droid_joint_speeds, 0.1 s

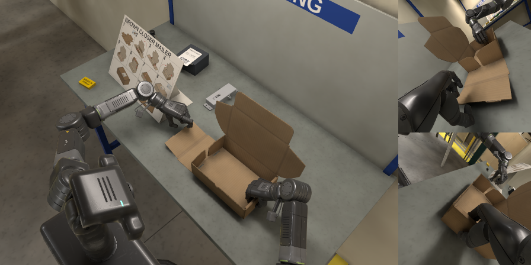R joints 63 26 -52 79 90 -87 -58, 495 -78 32, 0 0 -100, -20 98 0, 3, tips 16 34 124, 21 53 125, 4 51 124, -13 49 121, -28 50 109. L joints 49 63 -44 75 125 -62 -72, 519 344 41, 17 -33 -93, -44 82 -37, 29, tips 16 -16 107, 16 -77 108, 6 -43 74, -10 -40 66, -21 -39 60. Torso joints 277. Base. Camera 20 -314 1107, 40 45 -80, 75 -66 0

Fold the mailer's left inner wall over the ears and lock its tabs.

[0.00, 0.00, 0.00, 0.00, 0.00, 0.00, 0.00, 1.00, 0.000, 0.000, 0.000, 0.000, 0.000, 0.000, 0.000, 0.000, 0.000, 0.000, 0.000, 0.000, 0.000, 0.000, 0.000, 0.09, -0.11, -0.23, 0.02, -0.49, 0.05, 0.26, 0.70, 0.000, 0.000, 0.000, 0.000, 0.000, 0.000, 0.000, 0.000, 0.000, 0.000, 0.000, 0.000, 0.000, 0.000, 0.000, 0.000, 0.000, 0.000, 0.00]
